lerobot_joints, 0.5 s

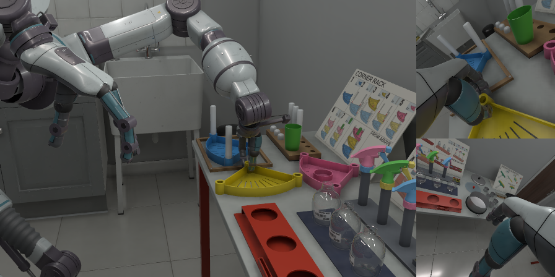R joints 106 65 -33 125 -105 105 -132, 614 -322 358, 0 0 -100, 100 0 0, 119, tips 21 -14 152, 30 130 154, 6 130 155. L joints -30 139 40 99 97 -92 165, 702 390 32, 1 0 -100, 48 -88 1, 20, tips 22 -41 151, 33 -81 154, 9 -82 153. Torso joints 321. Base. Camera 1031 -911 624, -32 88 -35, 94 34 -1
{"right_j1.pos": 106.3, "right_j2.pos": 65.1, "right_j3.pos": -33.4, "right_j4.pos": 125.4, "right_j5.pos": -104.5, "right_j6.pos": 104.8, "right_j7.pos": -132.4, "right_grip.pos": 100, "right_thumb_x.pos": 21.3, "right_thumb_y.pos": -13.6, "right_thumb_z.pos": 151.9, "right_index_x.pos": 29.9, "right_index_y.pos": 129.6, "right_index_z.pos": 153.6, "right_middle_x.pos": 5.7, "right_middle_y.pos": 130.3, "right_middle_z.pos": 154.5, "left_j1.pos": -29.6, "left_j2.pos": 138.6, "left_j3.pos": 39.8, "left_j4.pos": 98.5, "left_j5.pos": 96.6, "left_j6.pos": -91.9, "left_j7.pos": 165.2, "left_grip.pos": 17, "left_thumb_x.pos": 22.1, "left_thumb_y.pos": -41.0, "left_thumb_z.pos": 151.4, "left_index_x.pos": 33.2, "left_index_y.pos": -80.8, "left_index_z.pos": 153.6, "left_middle_x.pos": 8.6, "left_middle_y.pos": -81.7, "left_middle_z.pos": 153.5, "t1.pos": 321.0, "forward.pos": 0.0, "left.pos": 0.0, "turn_left.pos": 0.0}

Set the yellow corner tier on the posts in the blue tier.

{"right_j1.pos": 106.3, "right_j2.pos": 65.1, "right_j3.pos": -33.4, "right_j4.pos": 125.4, "right_j5.pos": -104.5, "right_j6.pos": 104.8, "right_j7.pos": -132.4, "right_grip.pos": 100, "right_thumb_x.pos": 21.2, "right_thumb_y.pos": -13.5, "right_thumb_z.pos": 151.9, "right_index_x.pos": 30.0, "right_index_y.pos": 129.5, "right_index_z.pos": 153.6, "right_middle_x.pos": 5.7, "right_middle_y.pos": 130.2, "right_middle_z.pos": 154.5, "left_j1.pos": -29.5, "left_j2.pos": 138.5, "left_j3.pos": 39.8, "left_j4.pos": 98.6, "left_j5.pos": 96.6, "left_j6.pos": -91.9, "left_j7.pos": 165.2, "left_grip.pos": 3, "left_thumb_x.pos": 24.4, "left_thumb_y.pos": -66.4, "left_thumb_z.pos": 142.6, "left_index_x.pos": 31.4, "left_index_y.pos": -67.3, "left_index_z.pos": 150.0, "left_middle_x.pos": 8.2, "left_middle_y.pos": -67.0, "left_middle_z.pos": 148.3, "t1.pos": 321.0, "forward.pos": -0.2, "left.pos": 0.0, "turn_left.pos": 0.0}
